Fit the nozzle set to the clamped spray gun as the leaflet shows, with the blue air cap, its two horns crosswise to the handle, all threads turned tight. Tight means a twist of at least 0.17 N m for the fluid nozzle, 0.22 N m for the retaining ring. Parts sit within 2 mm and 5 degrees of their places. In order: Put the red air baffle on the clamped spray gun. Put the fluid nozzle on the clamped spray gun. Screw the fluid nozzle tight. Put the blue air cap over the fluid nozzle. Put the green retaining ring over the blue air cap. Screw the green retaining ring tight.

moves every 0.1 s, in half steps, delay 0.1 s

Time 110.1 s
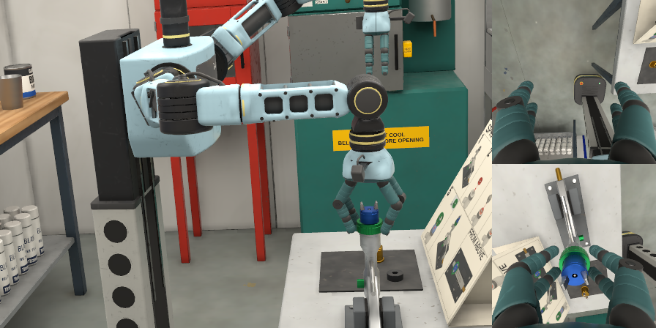C516 R545621583500600500401500512042t518471631i519529631m481529631r481471631e469566594 L575583754500600500483500402112t519566631i519434631m481434631r481566631e521540807

R498498500500340500500
R498498502500340498500e504496501
R496498503500340498500
R498498502500342498500
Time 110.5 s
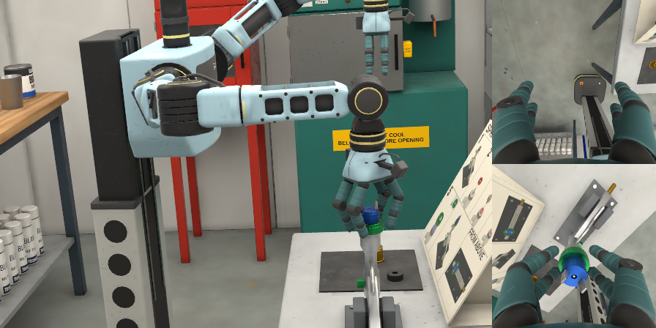C516 R545621583500600500429500430042t518471631i519529631m481529631r481471631e469566594 L576583754500600500483500402112t519566631i519434631m481434631r481566631e521540807

R498498500500342500500
R498498500500342500500
R498498502500352500500t500505500i500494500m500496501r500505500
R498498502500396500500
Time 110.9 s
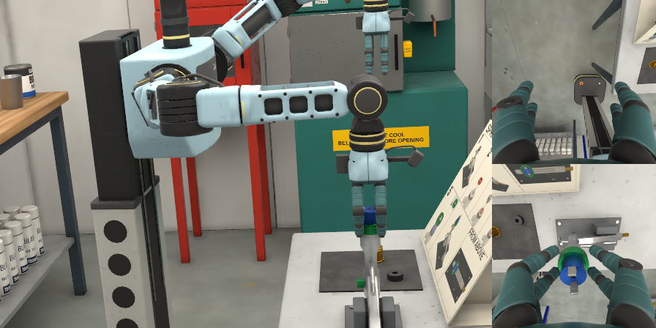C516 R545621583500600500508500400041t518472631i519529631m481529631r481471631e469567594 L576583754500600500483500402112t519566631i519434631m481434631r481566631e521540807

R496498503500444500500t500505500i500494500m500495500r500505500
Rt500505500i500494500m500495500r500505500
R498498502500494500500t500505500m500494500r500505500
Rt500501500i500498500m500498500r500502500
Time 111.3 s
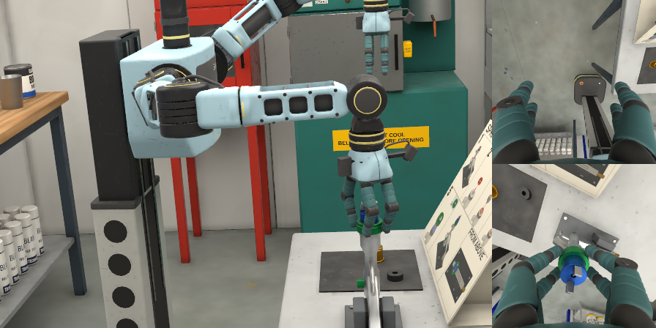C516 R545621583500600500532500405029t518477631i519523632m481523631r481476631e468567594 L576583754500600500483500402112t519566631i519434631m481434631r481566631e521540807

Rt500508497i500486495m500487496r500513496
Rt500514495i500477491m500479492r500522492
R498498500500512500500i500478491m500480492r500521492
R498498500500552500500t500513495m500480492r500521492
R498498500500596500500e500492502
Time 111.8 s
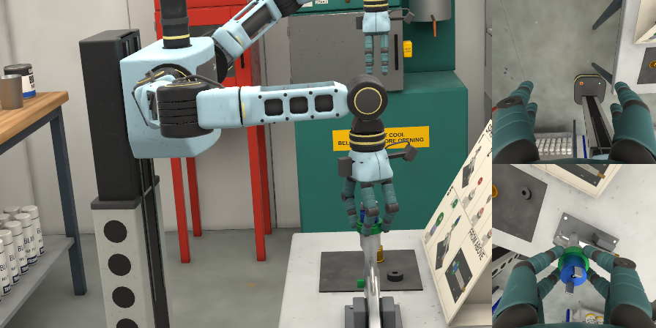C516 R545621583500600500530500405024t519479630i519520631m481520631r481478631e469568594 L576583754500600500483500402112t519566631i519434631m481434631r481566631e521540807

R498498502500630500500i500480492r500521492
R498498502498646500500t500515494i500476489m500478490r500525489
R498498502498650500500t499517493i500473487m500474488r500529487
R498498502498652500500t499519492i500469484m500470485r500531484
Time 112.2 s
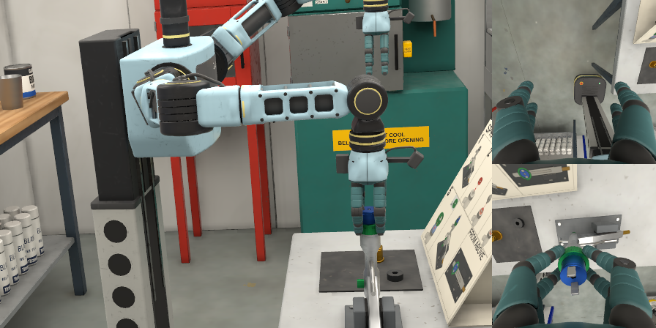C516 R545621583499600500462500408023t519480630i519520631m481520630r481479631e469567594 L575583754500600500483500402112t519566631i519434631m481434631r481566631e522540807

R498496502500652498500t499519492r500532484
R498496502500652498500e504492501
R498496500500650498500
R498496502500650500500
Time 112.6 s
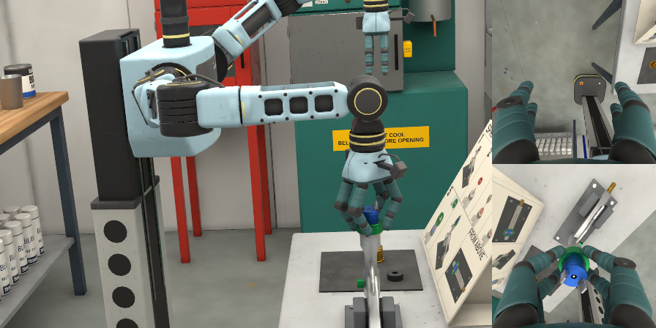C516 R545621583500600500405500468023t519481630i519519630m481520630r481479630e468566594 L576583754500600500483500402112t519566631i519434631m481434631r481566631e522540807

R498496502500652500500
R500496502500652500500
R500496500500652500500
R498496500500652500500
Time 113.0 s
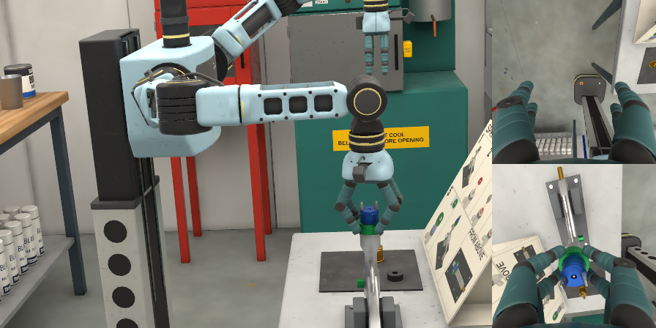C516 R545621583500600500413500549023t519481630i519520631m481520630r481480630e468566594 L575583754500600500483500402112t519566631i519434631m481434631r481566631e522540807

R500496500500652500500e507492503
R500496500500650500500
R500496500500642500500
R500496500500632500500
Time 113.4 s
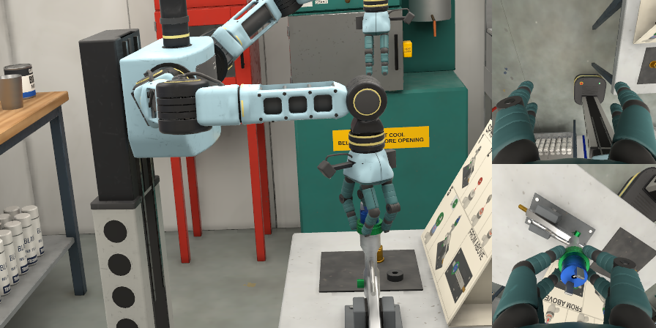C516 R545621583500600501479499598023t519481630i519520631m481520630r481480630e468566594 L575583754500600500483500402112t519566631i519434631m481434631r481566631e522540807

R500496500500618500500
R500496500500604500500
R500496500500590500500
R500496500500574500500
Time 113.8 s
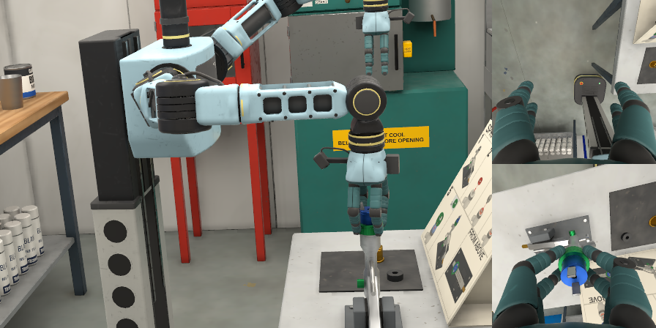C516 R545621583500600501548499588023t519481630i519520631m481520630r481480630e468566594 L575583754500600500483500402112t519566631i519434631m481434631r481566631e521540807

R498496500500550500500
hold
Ri501469483m501469484
hold
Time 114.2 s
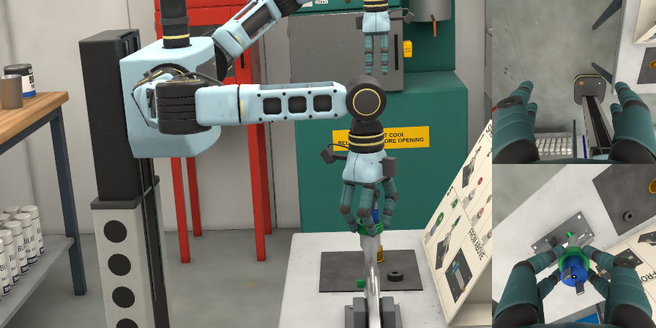C516 R545621583500600501565499576023t519480630i519519631m481520630r481480630e468566594 L576583754500600500483500402112t519566631i519434631m481434631r481566631e521540807

hold
Rt499518493i501470485m501471486r501530486
Rt500509497i500485494m500485494r500515494
Rt500499500i500501500m500501500r500499500
Rt500498500i500502500m500502500r500498500
Rt500496500i500504500m500504500r500496500
Rt500489500i500511500m500510500r500490500
Rt499487501i500512500m500512500r500488500
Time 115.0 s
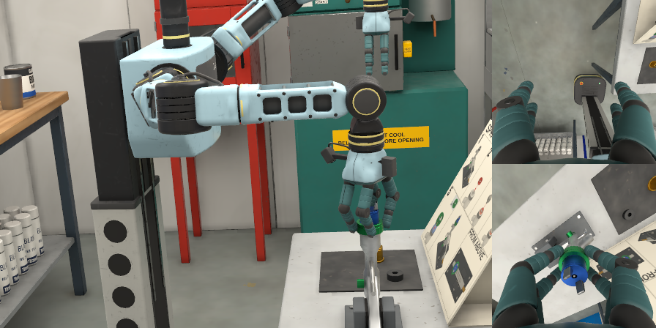C516 R545621583501600501566499575031t519477630i519524631m481524631r481476630e468566594 L576583754500600500483500402112t519566631i519434631m481434631r481566631e522540807

Rt499491501m500508500r500491500
Rt500497501i500504500r500496500
R498498502
Rt500501500
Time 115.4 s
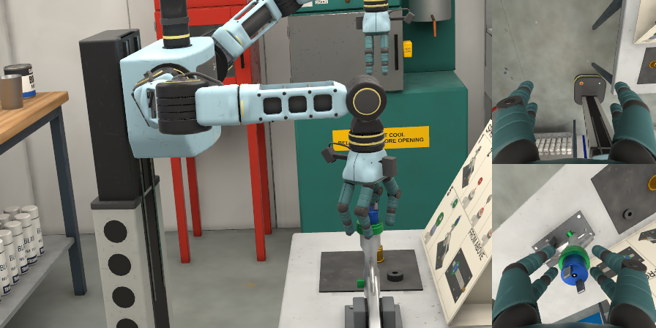C516 R545621583500600501566499575051t519467631i519534631m481533631r481467630e468566594 L576583754500600500483500402112t519566631i519434631m481434631r481566631e521540807

R498494502
R498486502
R498470502498500500500
R498456502
R498440502
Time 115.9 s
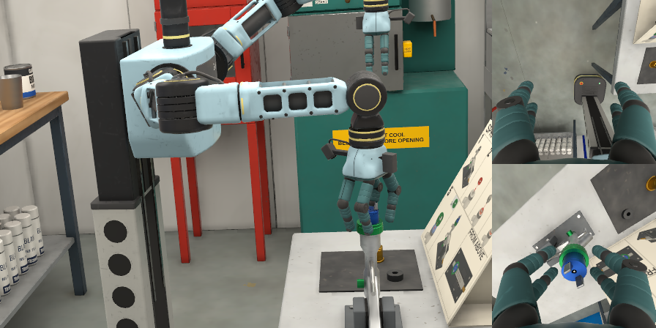C516 R545617583500600500566500575050t518467631i519533631m481533631r481467630e468565594 L576583754500600500483500402112t519566631i519434631m481434631r481566631e521540807

R498426502t500498500i500501500m500502500r500499500e512470508
R490420512t500495500i500505500m500505500r500495500e503472505
R479420527
R463432548i500504500
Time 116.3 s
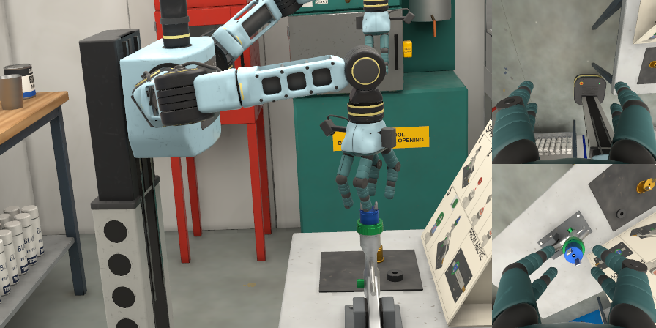C516 R543604585500600500566500575058t518463631i519537631m481537631r481463630e468561595 L576583754500600500483500402112t519566631i519434631m481434631r481566631e521540807

R448450567
R447466570500500502500
R453480560
R469488541
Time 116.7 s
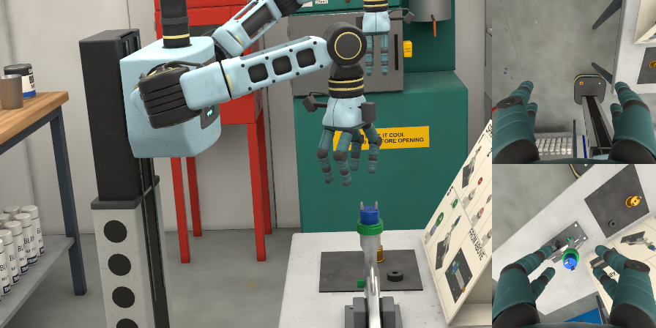C516 R536598595500600499566500575059t518462631i519538631m481538631r481462630e462562593 L575583754500600500483500402112t519566631i519434631m481434631r481566631e521540807

R482494524
hold
hold
hold
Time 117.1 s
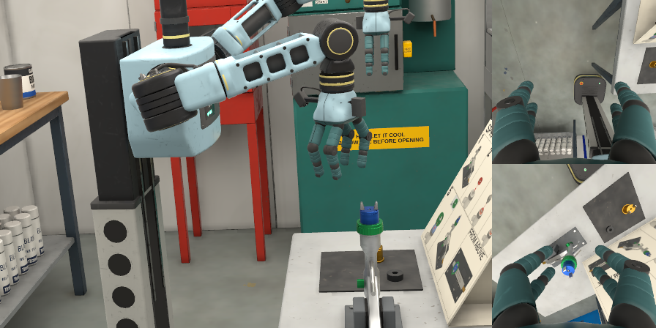C516 R535598597500600500566500575059t518462631i519538631m481538631r481462630e460563593 L576583754500600500483500402112t519566631i519434631m481434631r481566631e522540807

R496498503
hold
hold
hold
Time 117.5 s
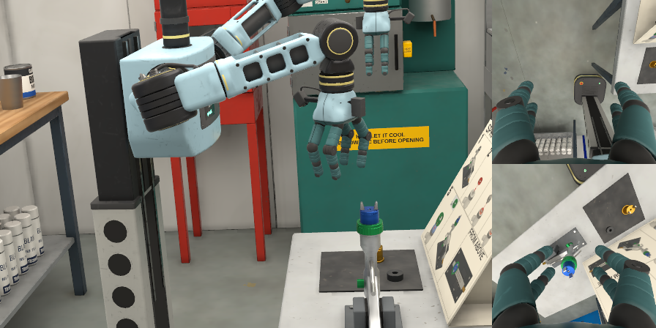C516 R534598597500600500566500575059t518462631i519538631m481538631r481462630e460563593 L576583754500600500483500402112t519566631i519434631m481434631r481566631e522540807

hold
hold
hold
hold
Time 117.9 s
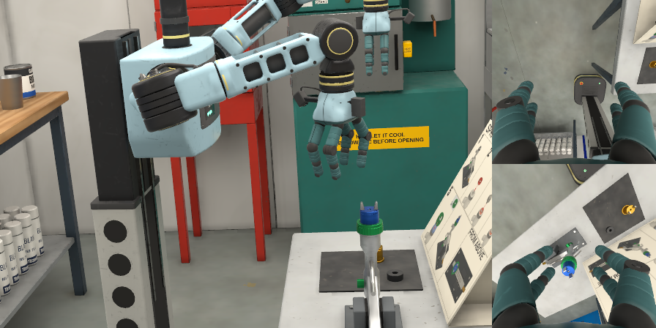C516 R534598597500600500566500575059t518462631i519538631m481538631r481462630e460563593 L576583754500600500483500402112t519566631i519434631m481434631r481566631e522540807

done
